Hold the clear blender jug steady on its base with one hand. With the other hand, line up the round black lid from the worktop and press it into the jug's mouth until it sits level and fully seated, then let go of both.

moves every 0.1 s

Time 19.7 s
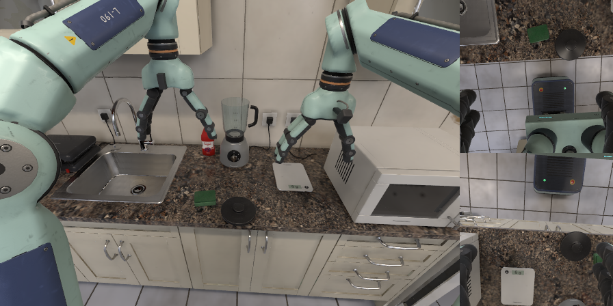C534 R555573357500600500400500504152t500408677i515590678m485590678e579531276 L464560363500600500600500496152t500592677i515409678m485409678e436532290

hold
R498503500501500500500 L500502504502501499500
R495507501503501500500 L500505510505502498500
R491513502506501499500 L500509516509504496500
R486521503509501499500 L500512522512505495500e478499491
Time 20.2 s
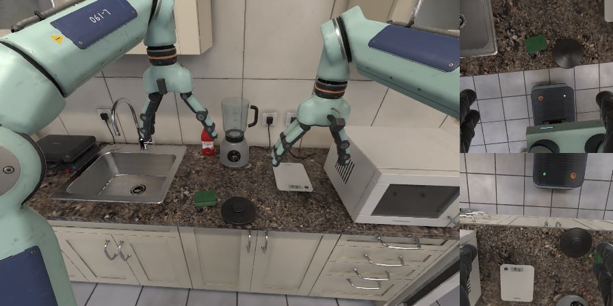C534 R552578358501600506400501505152t500408677i515590678m485590678e580530274 L464563369504600509600497491152t500592677i515409678m485409678e433532288

R483526503511502499500 L500513525514505494500e475501490
R481528504512502500500 L501514527515506493500e475501488
R481529504513502500500 L502514528516507492500e476500486
R481529504513502499500 L502514528516506492500
R480530504513502499500 L501515528516506492500
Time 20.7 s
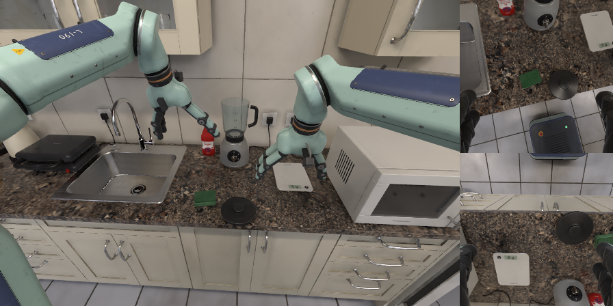C534 R542593361503596527400501509152t500408677i515590678m485590678e583529265 L465571384517593533597490479152t500592677i515409678m485409678e421532283

R480531505513502500500 L501516529516506492500
R480531505513503500500 L500517530517506492500
R480531504513503500500 L500516530517507492500
R480531504514502499500 L500517530517507492500
R480532505514502499500 L501517531517507492500
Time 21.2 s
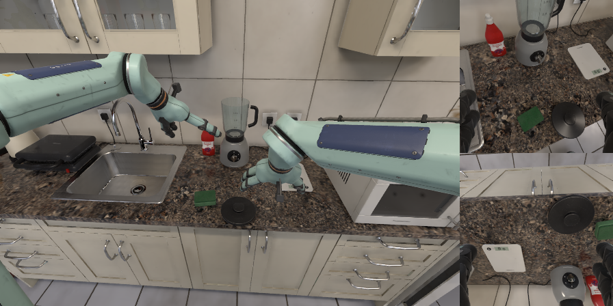C534 R531610364507587549401499515152t500408677i515590678m485590678e582528264 L466579401534576555592486463152t500592677i515409678m485409678e416532279

R480532505513502499500 L501517530517507493500
R480531505512501499500 L500517529516506493500
R481529504512501499500 L500516528515506493500
R483527504512502500500 L500515526514505493500
R484525504511502500500 L500514524513505494500
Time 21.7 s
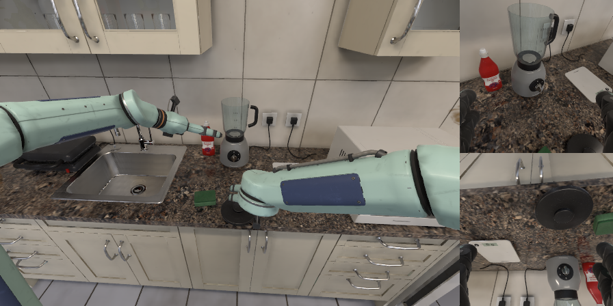C534 R521626367510574566402497518152t500408677i515590678m485590678e575528272 L467587416549555568585487449152t500592677i515409678m485409678e411535283

R485524503509501499500 L500513523512505495500
R485524503509501499500 L500513523512505495500
R485524504510501499500 L500514523512504494500e470526525
R485523504510501499500 L500514523512504494500e467533527
R485523504510502499500 L500513523512505494500e464540529
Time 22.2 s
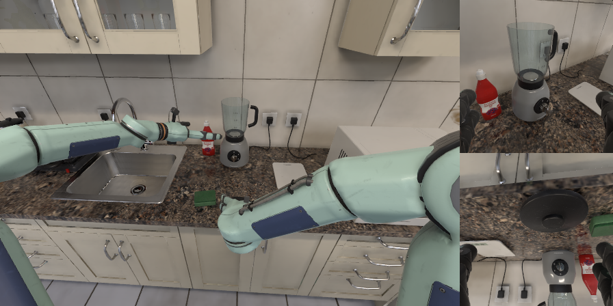C534 R513638369513561578402495520152t500408677i515590678m485590678e560530284 L467594429559535573579492440152t500592677i515409678m485409678e398547296

R485523504509502500500 L500512523512505494500e462547530
R487521503508501500500 L500512523512505494500e463553531
R489517502507501499500 L500512523512505494500e467558531
R491514502506501499500 L501511523512505494500e473559529
R493511502505501500500 L501510519510504495500e481551524
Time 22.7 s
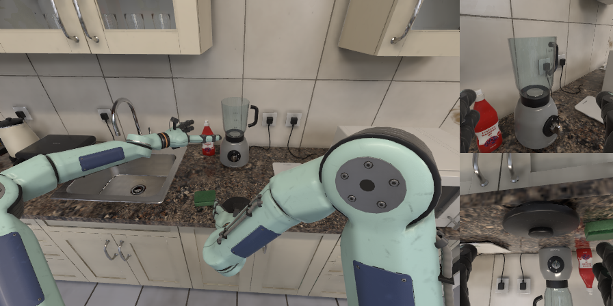C534 R507648371515551585403493522152t500408677i515590678m485590678e542537295 L467600441568514572573498432152t500592677i515409678m485409678e382573311

R496508501504500500500 L501508514507502496500
R498504500 L501504507504501498500
L500501502
hold
hold
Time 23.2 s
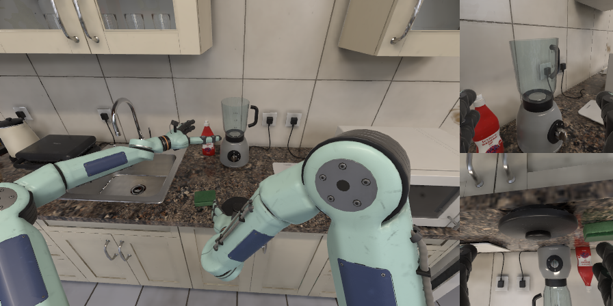C534 R506649371515548586403492521152t500408677i515590678m485590678e538539297 L467601444569509572572500430152t500592677i515409678m485409678e379583316

R501504504
R501509508
R502514513
R503517516
R503518518
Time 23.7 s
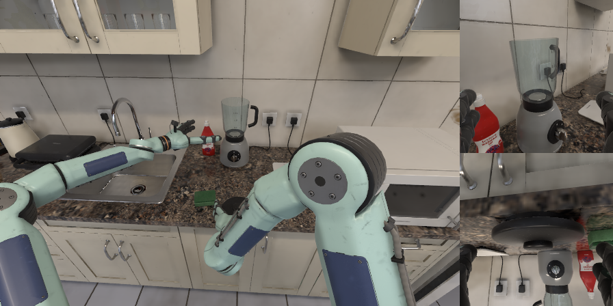C534 R507655376515548586403492521152t500408677i515590678m485590678e536543302 L467601444569509572572500430152t500592677i515409678m485409678e379584316

R503518518500500500500
R503515516
R502510513t500502500i500499500m500499500
R503506508t500505500i500495500m500495500
R502504505t500508500i500492500m500492500
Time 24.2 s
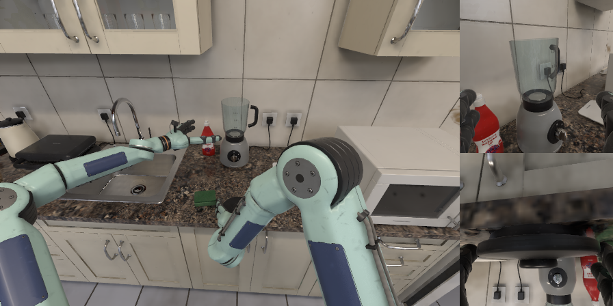C534 R508662384515548586403492522151t500412677i515586679m485586679e534548309 L467602444569509572572500430152t500592677i515409678m485409678e379583316

R500502502500500500500t500509500i500490500m500490500
Rt500510500i500490500m500490500
Rt500501501i500499501m500501500
Rt500506504i500494503m500499502
Rt500513504i500487504m500494502
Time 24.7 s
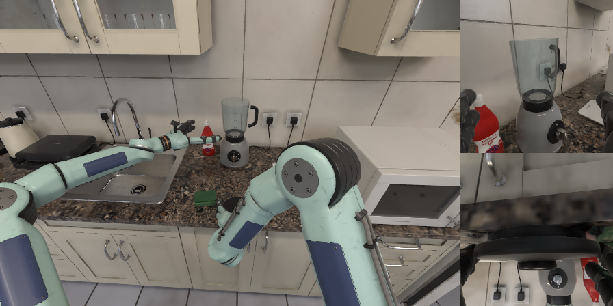C534 R508662385515548586403492522141t500417678i515583678m485579680e533549310 L467601444569509572572500430152t500592677i515409678m485409678e379583316

Rt500515504i500486504m500490503
Rt500515502i500484503m500491501
R500497500i500482503m500494500e499496499 L500496500e499499501
R500490500i500481503m500496500e499490499 L500490500e499492501
R500483500t500514502i500478504m500497500e499483500 L500484500e500484501
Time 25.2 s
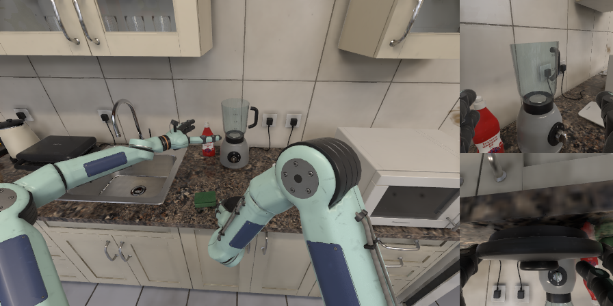C534 R508662385515548586403492522133t500420678i515584677m485567681e533549309 L467601444569509572572500430152t500592677i515409678m485409678e379585316

R500478500t500515502i500478504m500497500e500478499 L501478500e501478500
R500473500e503475497 L501474500e502474499
R500473500e503476497 L500474499e502474499
R501477499e501478499 L500477499e501477499
R500480500e500480500 L500480500e500480500
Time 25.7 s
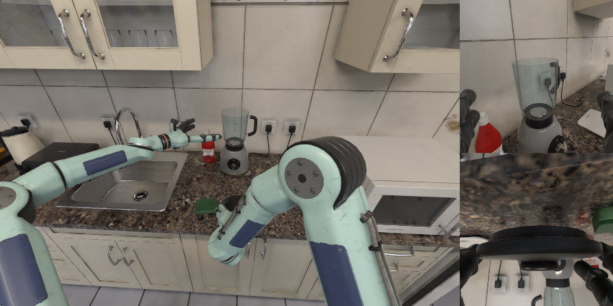C534 R508660385515549586403492522131t500420678i515584677m485565681e534547308 L467600444569509572572500430152t500592677i515409678m485409678e379582315

R500480500e500480500 L500480500e500481500
R500480500e500480500 L500479500e500480500
R500480500e499480500 L500480500e500480500
R500479500e500480500 L500480500e500480500
R500479500i500477504e500480500 L500480500e500480500
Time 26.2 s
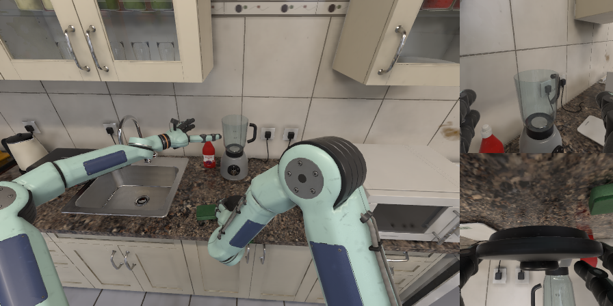C534 R508660385515548586403492522131t500420678i515584677m485565681e534549308 L467600444569509572572500430152t500592677i515409678m485409678e379583315

R500480500e500480501 L501480500e500481500
R500481500e499481501 L501481500e500481501
R500484500e498482502 L500484500e498484501
R500489500e496487504 L500489499e497489501
Le498496501
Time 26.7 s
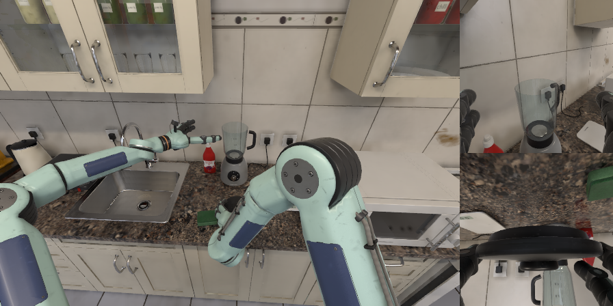C534 R508662385515548586403492522132t500420678i515584677m485565681e533548309 L468601444569509572572500430152t500592677i515409678m485409678e379584316

hold
hold
hold
R500499499 L500499500
R500497499 L500501501
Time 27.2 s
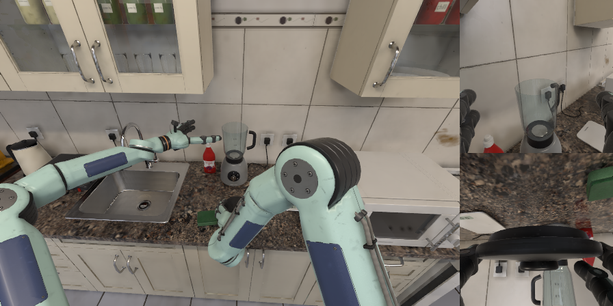C534 R508662385515548586403492522132t500420678i515584677m485565681e533549309 L467602444569509572572500430152t500592677i515409678m485409678e379584316

R500491500500499500500 L503507503
R500481502500498500500 L507515506
R501466507500497500500 L513526513
R501454513500496500500 L517534518
R501451519500496500500 L521537521
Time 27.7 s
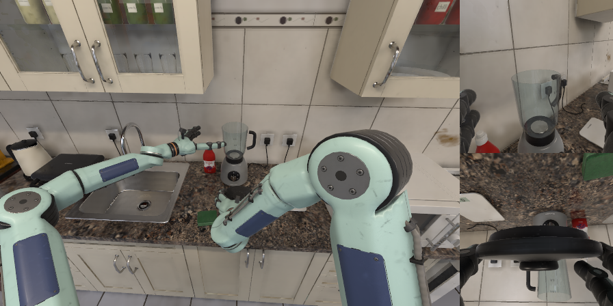C534 R508648388512548587402493517132t500420678i515584677m485565681e543541302 L472612449569509571572500430152t500592677i515409678m485409678e380594323

R500453524500495500500 L522536522
R500456528500495501500t500514502i500476504 L524533524
R501458531501495501500 L525530526
R501460534501495500500 L528526527
R501463537500495500500 L529522529
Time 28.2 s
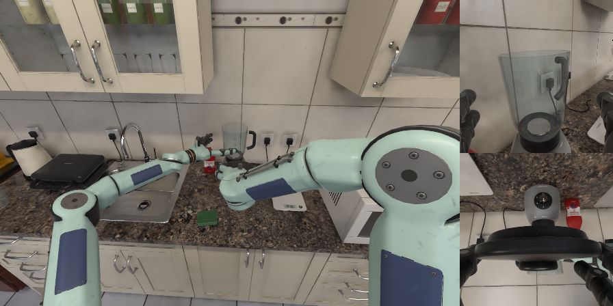C534 R507625403504548588401492508132t500419677i515583677m485565681e555536295 L485630463570509571571500430152t500592677i515409678m485409678e393610337

R499466539500495500500 L530518531
R500469541501495500500 L530513531t500497500i500503500m500503500
R500471543501495500500 L526507526t500494500i500506500m500506500
R500474545501495501500 L520502520t500491500i500508500m500508500
R499477547501495501500 L513500513t500491500i500509500m500509500
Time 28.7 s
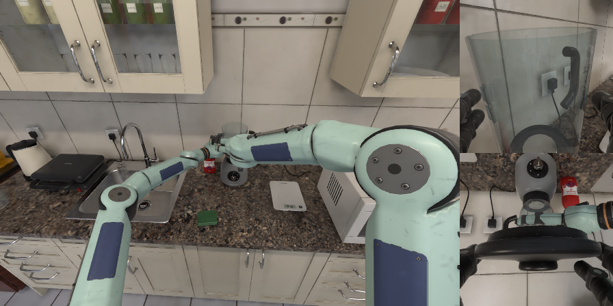C534 R506608429495548588400492499132t500419677i515583677m485565681e557538300 L500636478570509571571500430144t500584677i515418678m485418678e415615348

R499482548500495500500 L508499508t500490500i500510500m500510500
R499485549500495500500 Lt500492500i500510500m500510500
R500489550501495500500 Lt500493500i500509500m500509500
R500493550501495500500 L499499500501500500500t500494500i500498500m500504500
R499496549501495500500 L500499500t500505500i500500499m500499500
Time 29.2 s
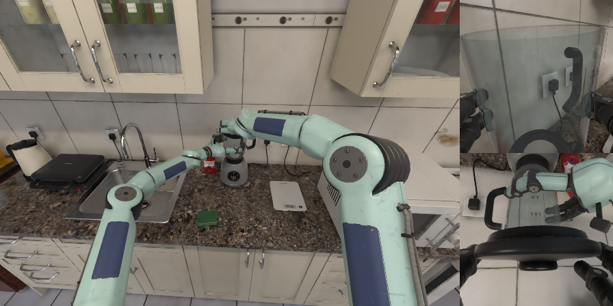C534 R505601455487548587401493490132t500419677i515583677m485565681e556550316 L502636479569509571572500430126t500575677i515425678m485428678e419615349

R500500546501495501500 Lt500498502i500506501m500504501
R500503542501496501500 Lt500491502i500512501m500510501
R500505538501496500500 Lt500485502i500514502m500513501
R499507534501497500500
R499507526501498501500 Lt500483501i500516501m500514501
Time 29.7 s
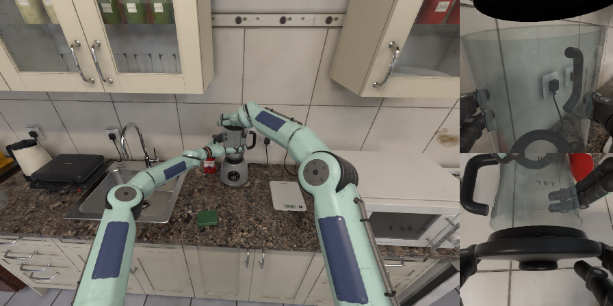C534 R505603476482548586402493483132t500419677i515583677m485565681e554572334 L502636480569509572572500430123t500575678i515428678m485430679e419615349

R500506517501498501500
R500502509
R500501503 Lt500484502m500514501
hold
hold
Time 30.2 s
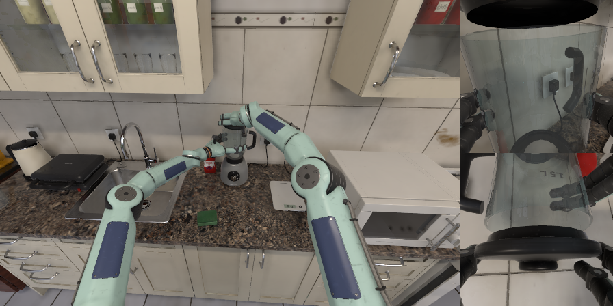C534 R505604480480547586402492481132t500419677i515583677m485565681e552579338 L502636480569509571572500430123t500575677i515429678m485430679e419615349

hold
R499503500
R498507500
R499510499
R500510499
R501510499
